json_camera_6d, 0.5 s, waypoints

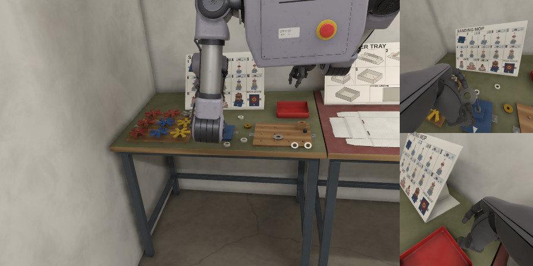R 471 -248 1605, -25 90 36, -22 -41 88, 18, tips 14 24 124, 23 70 125, 5 43 74, -11 40 66, -27 38 59. L 65 -166 1374, 47 70 54, 42 36 -83, 20, tips 14 -22 109, 23 -69 109, 5 -45 63, -12 -43 56, -28 -40 51. Base. Camera 1494, -10 -88 -47
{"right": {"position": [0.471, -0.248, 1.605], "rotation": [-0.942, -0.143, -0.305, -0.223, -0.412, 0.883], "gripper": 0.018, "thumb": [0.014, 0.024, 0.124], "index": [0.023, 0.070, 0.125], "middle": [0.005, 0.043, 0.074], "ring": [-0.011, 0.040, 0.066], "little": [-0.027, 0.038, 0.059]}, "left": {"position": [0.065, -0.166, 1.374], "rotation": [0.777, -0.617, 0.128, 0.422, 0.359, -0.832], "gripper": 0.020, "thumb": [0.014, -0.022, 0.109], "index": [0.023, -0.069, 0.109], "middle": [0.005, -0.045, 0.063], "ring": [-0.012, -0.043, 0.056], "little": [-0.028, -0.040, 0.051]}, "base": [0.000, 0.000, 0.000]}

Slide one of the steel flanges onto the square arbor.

{"right": {"position": [0.471, -0.248, 1.605], "rotation": [-0.942, -0.143, -0.305, -0.223, -0.412, 0.884], "gripper": 0.018, "thumb": [0.015, 0.024, 0.124], "index": [0.023, 0.070, 0.125], "middle": [0.005, 0.043, 0.073], "ring": [-0.011, 0.040, 0.066], "little": [-0.027, 0.038, 0.060]}, "left": {"position": [0.080, -0.168, 1.400], "rotation": [0.778, -0.615, 0.128, 0.420, 0.358, -0.834], "gripper": 0.005, "thumb": [0.018, -0.033, 0.105], "index": [0.022, -0.059, 0.106], "middle": [0.005, -0.045, 0.063], "ring": [-0.012, -0.043, 0.056], "little": [-0.028, -0.040, 0.051]}, "base": [0.000, 0.000, 0.000]}
